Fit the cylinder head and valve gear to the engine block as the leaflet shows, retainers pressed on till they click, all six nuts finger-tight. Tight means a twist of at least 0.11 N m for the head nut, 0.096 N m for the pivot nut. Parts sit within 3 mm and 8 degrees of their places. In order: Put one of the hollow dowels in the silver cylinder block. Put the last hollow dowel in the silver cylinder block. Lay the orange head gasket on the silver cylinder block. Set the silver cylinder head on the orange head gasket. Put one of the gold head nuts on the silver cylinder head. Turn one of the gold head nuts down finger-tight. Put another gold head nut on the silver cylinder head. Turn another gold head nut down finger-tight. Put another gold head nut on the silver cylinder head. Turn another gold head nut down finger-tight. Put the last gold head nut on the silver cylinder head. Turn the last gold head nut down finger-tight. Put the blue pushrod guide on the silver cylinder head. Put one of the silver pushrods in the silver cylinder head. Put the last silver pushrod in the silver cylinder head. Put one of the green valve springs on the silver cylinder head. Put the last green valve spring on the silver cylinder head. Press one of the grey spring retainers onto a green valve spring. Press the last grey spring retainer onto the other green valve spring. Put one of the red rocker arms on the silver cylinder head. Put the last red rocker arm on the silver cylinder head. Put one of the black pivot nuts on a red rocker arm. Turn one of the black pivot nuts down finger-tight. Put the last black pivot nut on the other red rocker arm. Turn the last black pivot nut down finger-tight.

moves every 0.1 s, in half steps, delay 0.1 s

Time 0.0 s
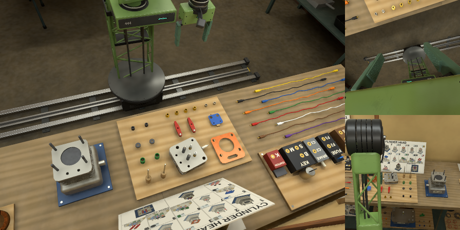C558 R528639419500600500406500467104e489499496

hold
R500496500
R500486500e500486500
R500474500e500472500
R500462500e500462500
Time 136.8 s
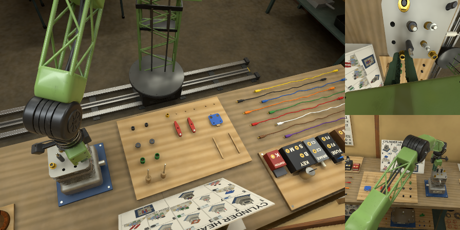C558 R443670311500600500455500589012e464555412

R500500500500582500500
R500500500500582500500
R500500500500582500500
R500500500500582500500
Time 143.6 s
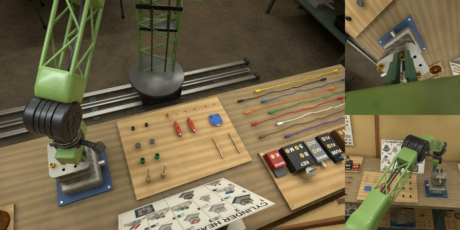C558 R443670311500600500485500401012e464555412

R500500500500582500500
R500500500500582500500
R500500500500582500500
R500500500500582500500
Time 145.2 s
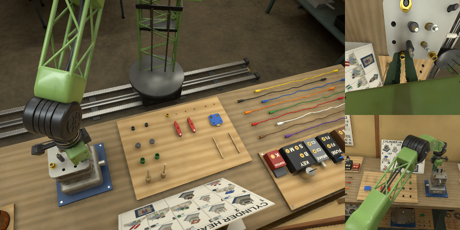C558 R443670310500600500446500584012e464555412

R500500500500582500500
R500500500500582500500
R500500500500582500500
R500500500500582500500
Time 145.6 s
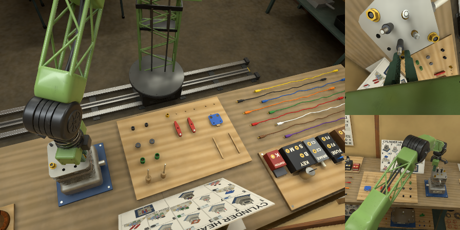C558 R443670311500600500505500600012e464555412

R500500500500582500500
R500500500500582500500
R500500500500582500500
R500500500500582500500
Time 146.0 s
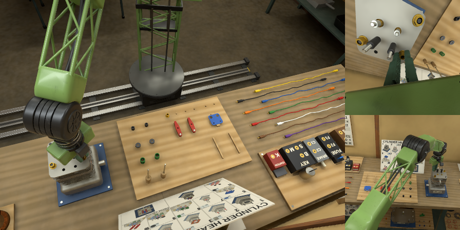C558 R443670311500600500568500573012e464555412

R500500500500582500500
R500500500500582500500
R500500500500582500500
R500500500500576500500
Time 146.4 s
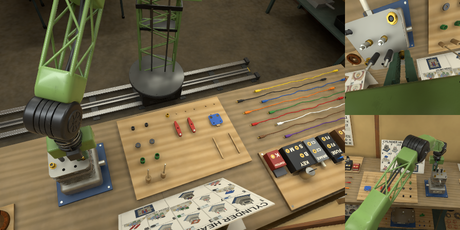C558 R443670311500600500598500519012e464555412

R500500500500546500500
R500500500500516500500
hold
hold
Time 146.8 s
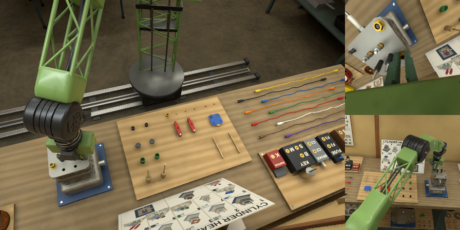C558 R443670311500600500600500498012e464555412

R500500500500500500514
R500500500500500500505
hold
hold
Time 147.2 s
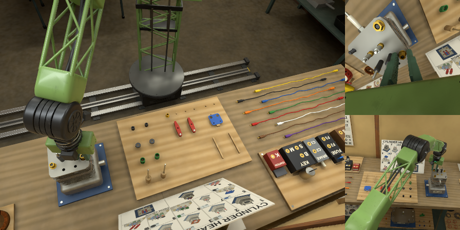C558 R443670311500600500600500498018e464555412

R500500500500494500500
R500500500500466500500
R500500500500434500500
R500500500500420500500
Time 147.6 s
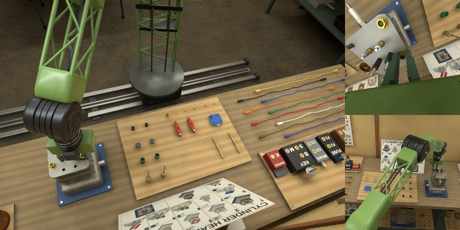C558 R443670311500600500599500516017e464555412

R500500500500418500500
R500500500500418500500
R500500500500418500500
R500500500500418500500
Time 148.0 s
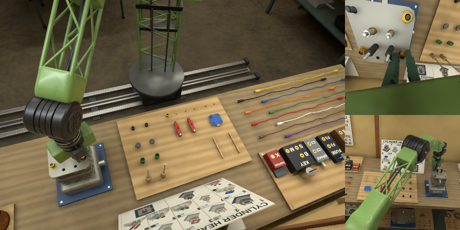C558 R443670311500600500571500571017e464555412

R500500500500418500500
R500500500500418500500
R500500500500418500500
R500500500500418500500
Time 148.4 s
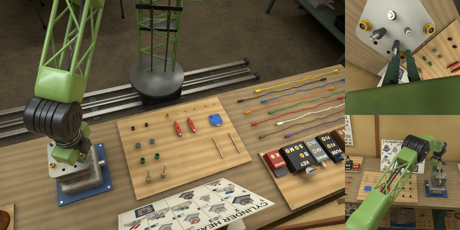C558 R443670311500600500516500599017e464555412

R500500500500420500500
R500500500500420500500
R500500500500418500500
R500500500500418500500
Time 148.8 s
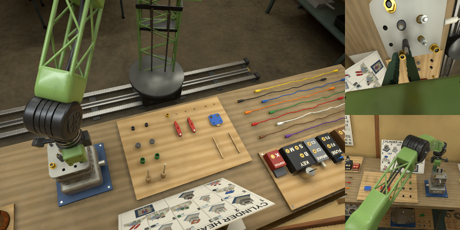C558 R443670311500600500456500590017e464555412

R500500500500418500500
R500500500500418500500
R500500500500418500500
R500500500500418500500
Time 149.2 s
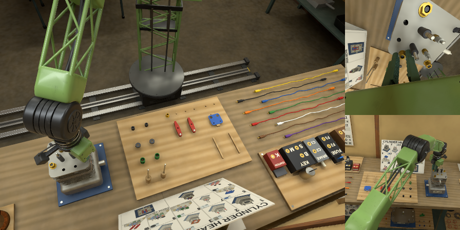C558 R443670311500600500412500547017e464555412

R500500500500418500500
R500500500500418500500
R500500500501418502500
R498500501501418502500
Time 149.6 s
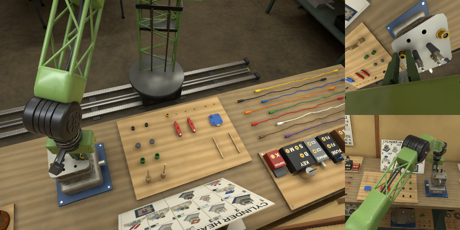C558 R443670311500600500401500486017e464555412

R500500500500418500500
R500500500500420500500
R500500500500420500500
R500500500500418500500
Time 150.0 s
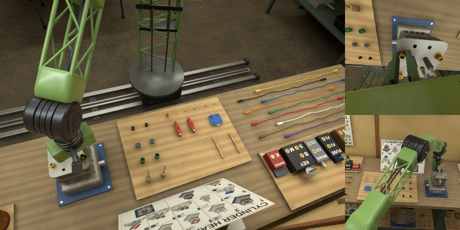C558 R443670311500600500427500431017e464555412

R500500500500418500500
R500500500500418500500
R500500500500418500500
R500500500500418500500
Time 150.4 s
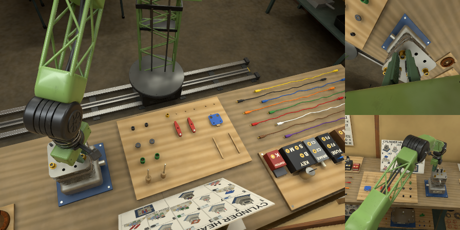C558 R443670311500600500482500402017e464555412

R500500500500418500500
R500500500500418500500
R500500500500434500500
R500500500500466500500
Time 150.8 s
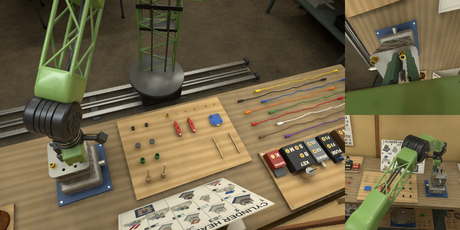C558 R443670311500600500541500409017e464555412

hold
hold
R500500500500502500483
hold
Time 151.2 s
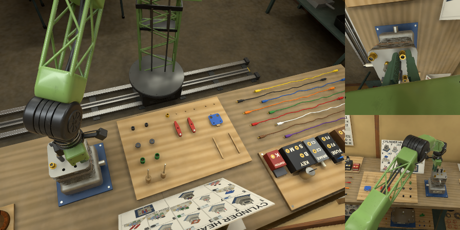C558 R443670311500600500549500413015e464555412

hold
hold
R500498500500504500500
R500498500500530500500
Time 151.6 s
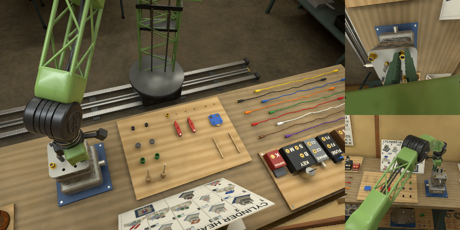C558 R443670311500600500548500412012e464555412

R500498500500562500500
R500498500500580500500
R500498500500582500500
R500498500500582500500
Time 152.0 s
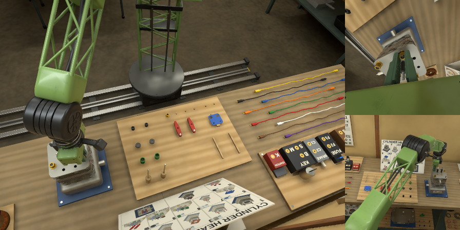C558 R443670311500600500496500400012e464555412

R500498500500582500500
R500498500500582500500
R500498500500582500500
R500498500500582500500
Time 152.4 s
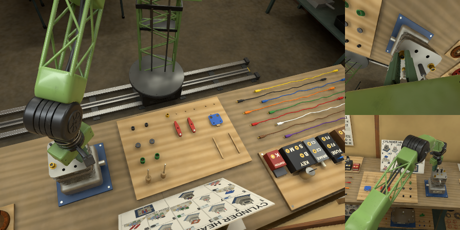C558 R443670311500600500444500417012e464556412

R500498500500582500500
R500498500500582500500
R500500500500582500500
R500500500500582500500
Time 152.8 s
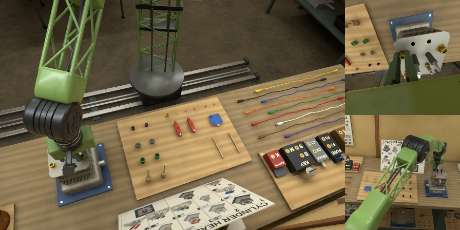C558 R443670310500600500406500465012e464556412

R500500500500582500500
R500500500500582500500
R500500500500582500500
R500500500500580500500
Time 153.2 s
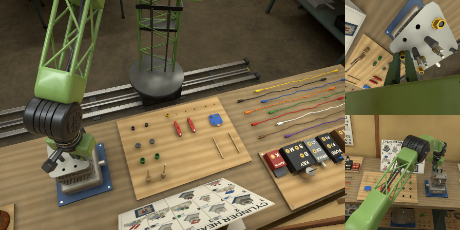C558 R443670310500600500404500527012e464556412

R500500500500580500500
R500500500500582500500
R500500500500582500500
R500500500500582500500
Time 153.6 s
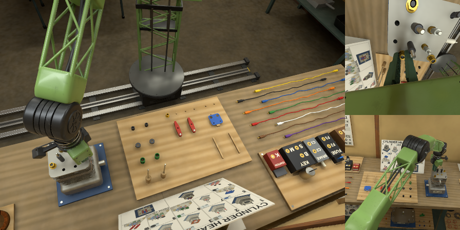C558 R443670311500600500437500578012e464556412

R500500500500582500500
R500500500500582500500
R500500500500582500500
R500500500500582500500
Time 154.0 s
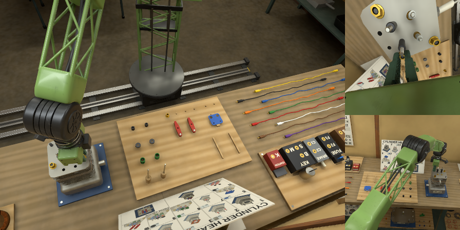C558 R443670311500600500502500600012e464556412

R500500500500582500500
R500500500500582500500
R500500500500582500500
R500500500500582500500
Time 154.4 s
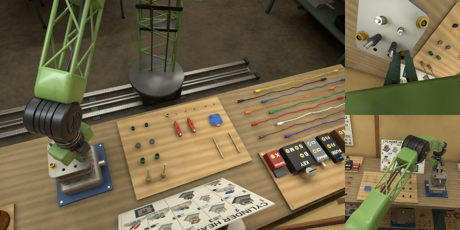C558 R443670311500600500554500584012e464556412

R500500500500582500500
R500500500500582500500
R500500500500582500500
R500500500500582500500
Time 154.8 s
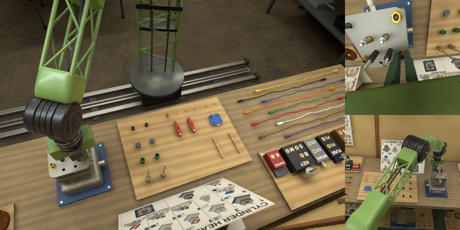C558 R443670311500600500595500530012e464556412

R500500500500568500500
R500500500500536500500
hold
R500500500500502500500
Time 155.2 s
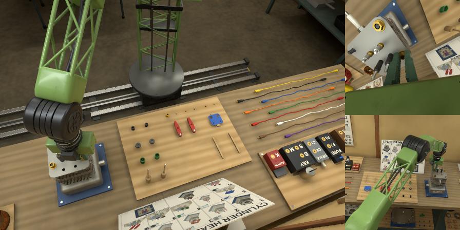C558 R443670311500600500600500499012e464556412

hold
hold
R500500500500500500514
R500500500500500500505
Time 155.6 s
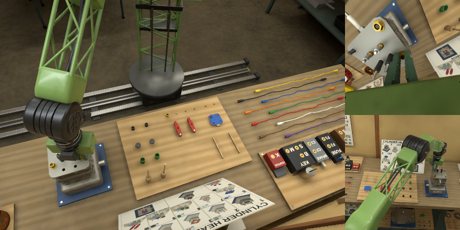C558 R443670311500600500600500498013e464556412

hold
hold
R500500500500486500500
R500500500500454500500
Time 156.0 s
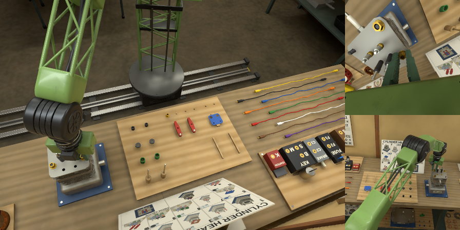C558 R443670311500600500600500499017e464556412

R500500500500430500500
R500500500500420500500
R500500500500418500500
R500500500500418500500
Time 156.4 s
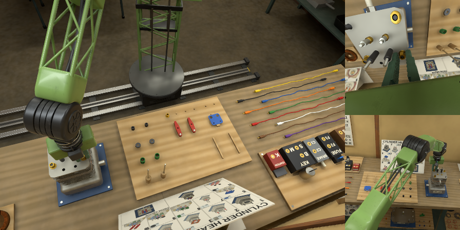C558 R443670311500600500587500550017e464556412

R500498500500418500500
R500498500500418500500
R500500500500420500500
R500502500500420500500
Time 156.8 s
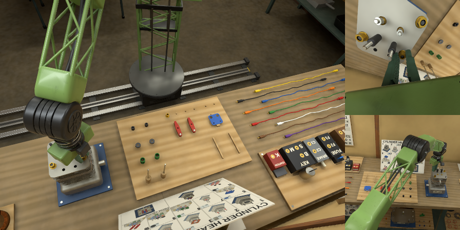C558 R443670311500600500542500591017e464555412

R500500500500418500500
R500500500500418500500
R500500500500418500500
R500500500500418500500
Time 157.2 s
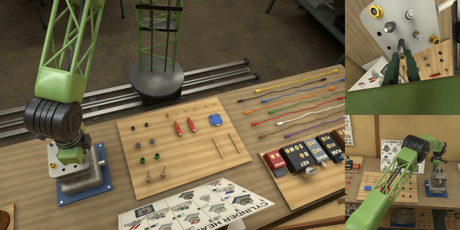C558 R443670311500600500481500598017e464555412

R500500500500420500500
R500500500500420500500
R500500500500418500500
R500500500500418500500
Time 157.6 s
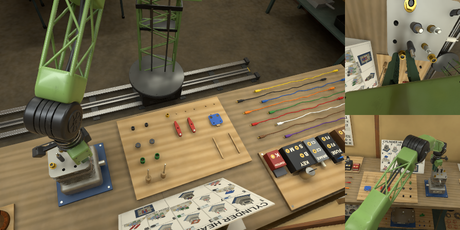C558 R443670311500600500428500569017e464555412

R500500500500418500500
R500500500500420500500
R500500500500420500500
R498500501500418500500
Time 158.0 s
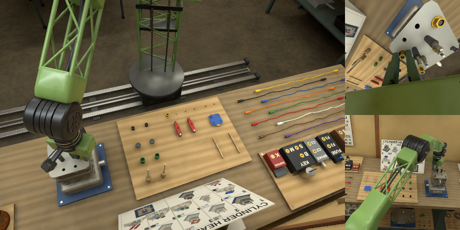C558 R443670311500600500401500514017e464555412

R500500500500418500500
R500500500500418500500
R500500500500418500500
R500500500500420500500
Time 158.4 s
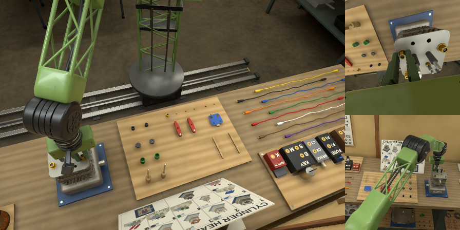C558 R443670311500600500415500447017e464556412

R500500500500420500500
R500500500500432500500
R500500500500462500500
hold
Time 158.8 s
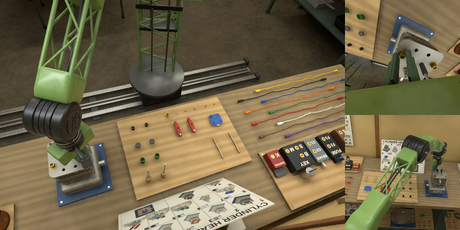C558 R443670311501600500447500415017e464556412

hold
hold
R499500498500500500483
hold
hold
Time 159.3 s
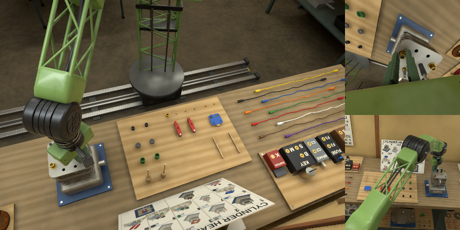C558 R443670310500600500449500414015e464556412

hold
R500500500500514500500
R500500500500546500500
R500500500501570502500
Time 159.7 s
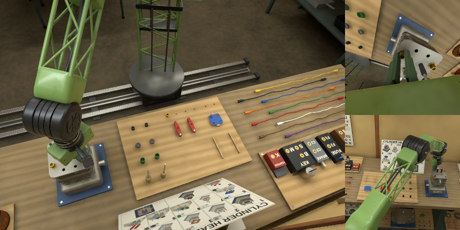C558 R443670311501600500442501419012e464556412

R500500500501580502500
R500500500500582500500
R500500500500582500500
R500500500500582500500
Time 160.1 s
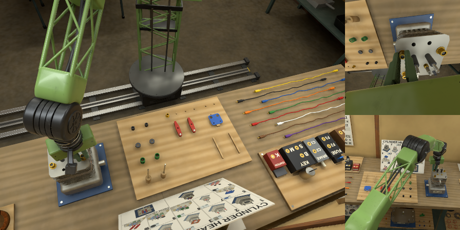C558 R443670311500600500409500459012e464556412

R500500500500580500500
R500500500500580500500
R500500500500582500500
R500500500500582500500
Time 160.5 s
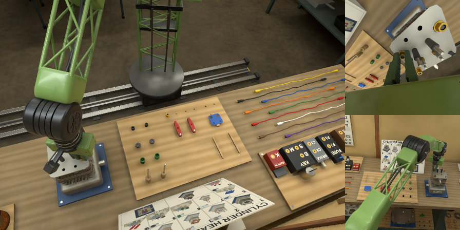C558 R443670311500600500402500519012e464556412

R500500500500582500500
R500500500500582500500
R500500500500580500500
R500500500500580500500
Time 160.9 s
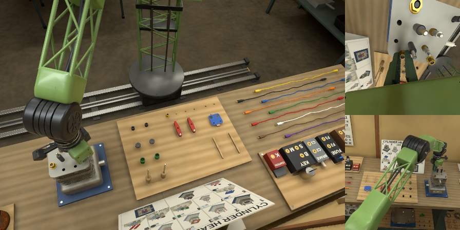C558 R443670311500600500432500573012e464556412

R500500500500582500500
R500500500500582500500
R500500500500582500500
R500500500500582500500
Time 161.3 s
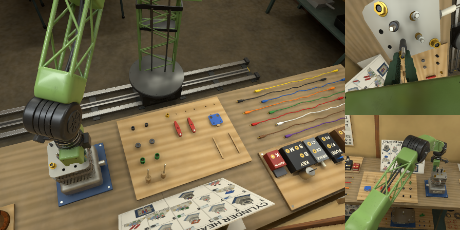C558 R443670311500600500487500599012e464556412

R500500500500580500500
R500500500500558500500
hold
R500502500500506500500
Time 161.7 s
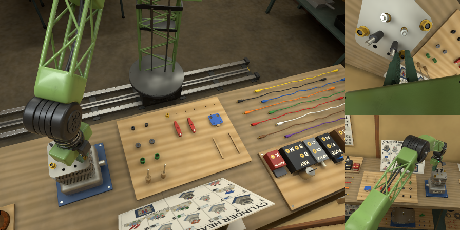C558 R443670311500600500540500592013e464556412

hold
R500502500500502500514
R500502500500502500505
hold
